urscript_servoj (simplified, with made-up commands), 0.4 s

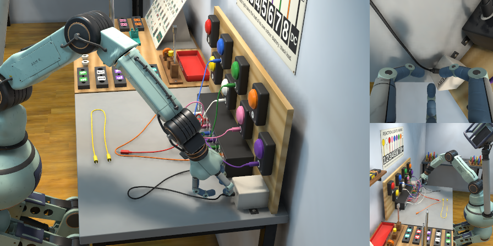R joints 37 36 84 45 34 -69, 561 -346 46, 47 0 -88, 88 1 47, 33, tips 0 -23 133, 21 13 132, -21 12 132. Torso joints 105. Base. Camera 202 -1495 988, 18 84 -52, 98 -19 4
servoj([0.6500, 0.6328, 1.4580, 0.7768, 0.5940, -1.2113])
rq_move(197)
set_thumb([0.000, -0.023, 0.133])
set_index([0.021, 0.013, 0.132])
set_middle([-0.021, 0.012, 0.132])
set_torso([0.105])
set_base([0.000, 0.000, 0.0000])

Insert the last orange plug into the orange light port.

servoj([0.7299, 0.4824, 1.7009, 0.9007, 0.5889, -1.4191])
rq_move(200)
set_index([0.020, 0.012, 0.132])
set_base([0.000, 0.000, 0.0002])
